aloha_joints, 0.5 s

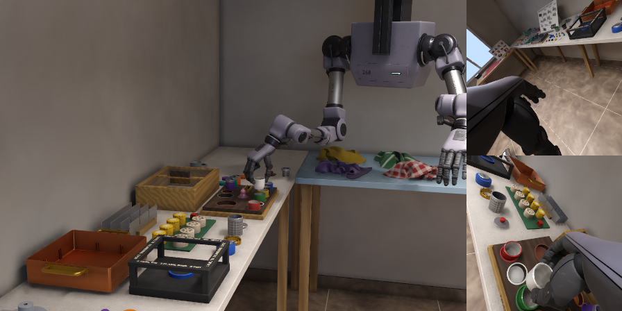R joints 11 -7 90 -27 -69 34, 533 -277 115, -1 0 -100, 85 -53 -1, 37, tips 15 20 124, 23 72 125, 5 72 125, -12 43 56, -28 40 51. L joints 25 25 92 25 -80 1, 593 425 246, 0 0 -100, -100 0 0, 96, tips 15 12 123, 26 -105 124, 5 -106 125, -16 -106 122, -40 -102 103. Torso joints 612. Base. Camera 2218 862 628, -78 -59 -20, -60 80 0
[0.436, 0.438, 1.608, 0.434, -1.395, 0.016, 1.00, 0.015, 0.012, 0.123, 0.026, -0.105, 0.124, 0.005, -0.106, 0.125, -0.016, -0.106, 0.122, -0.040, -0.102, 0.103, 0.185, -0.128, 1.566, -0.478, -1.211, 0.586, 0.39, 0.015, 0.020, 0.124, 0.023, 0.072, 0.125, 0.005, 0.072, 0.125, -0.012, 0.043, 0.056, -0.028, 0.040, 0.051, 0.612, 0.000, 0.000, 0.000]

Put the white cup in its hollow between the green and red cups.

[0.439, 0.438, 1.606, 0.435, -1.395, 0.015, 1.00, 0.015, 0.012, 0.123, 0.026, -0.105, 0.124, 0.005, -0.106, 0.125, -0.016, -0.106, 0.122, -0.040, -0.102, 0.103, 0.256, -0.115, 1.309, -0.457, -1.012, 0.602, 0.23, 0.015, 0.027, 0.123, 0.023, 0.068, 0.124, 0.005, 0.069, 0.124, -0.012, 0.043, 0.056, -0.027, 0.039, 0.052, 0.612, 0.000, 0.000, 0.000]
